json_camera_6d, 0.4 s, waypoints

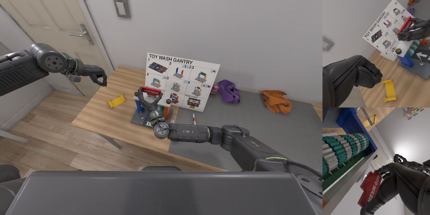R -51 -77 540, 23 -92 30, -97 -20 14, 81, tips 13 -15 101, 18 93 103, 4 93 104, -10 87 102, -24 85 88. L -277 -111 514, -1 56 83, -58 68 -46, 0, tips 13 -37 103, 20 -43 105, 5 -42 105, -8 -35 51, -18 -34 46. Base. Head 0 56. Camera 622, 0 -55 -83
{"right": {"position": [-0.051, -0.077, 0.540], "rotation": [0.071, 0.327, 0.942, -0.970, -0.197, 0.142], "gripper": 0.081, "thumb": [0.013, -0.015, 0.101], "index": [0.018, 0.093, 0.103], "middle": [0.004, 0.093, 0.104], "ring": [-0.010, 0.087, 0.102], "little": [-0.024, 0.085, 0.088]}, "left": {"position": [-0.277, -0.111, 0.514], "rotation": [0.817, 0.482, -0.316, -0.576, 0.676, -0.459], "gripper": 0.000, "thumb": [0.013, -0.037, 0.103], "index": [0.020, -0.043, 0.105], "middle": [0.005, -0.042, 0.105], "ring": [-0.008, -0.035, 0.051], "little": [-0.018, -0.034, 0.046]}, "base": [0.000, 0.000, 0.000], "head": [0.005, 0.985]}

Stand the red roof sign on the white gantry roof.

{"right": {"position": [-0.051, -0.075, 0.544], "rotation": [0.071, 0.333, 0.940, -0.971, -0.192, 0.141], "gripper": 0.081, "thumb": [0.011, -0.002, 0.103], "index": [0.017, 0.077, 0.107], "middle": [0.004, 0.083, 0.106], "ring": [-0.010, 0.087, 0.102], "little": [-0.024, 0.086, 0.087]}, "left": {"position": [-0.277, -0.111, 0.513], "rotation": [0.817, 0.482, -0.315, -0.576, 0.677, -0.459], "gripper": 0.000, "thumb": [0.015, -0.040, 0.102], "index": [0.019, -0.041, 0.105], "middle": [0.005, -0.041, 0.104], "ring": [-0.008, -0.035, 0.050], "little": [-0.017, -0.034, 0.046]}, "base": [0.000, 0.000, 0.000], "head": [0.006, 0.985]}
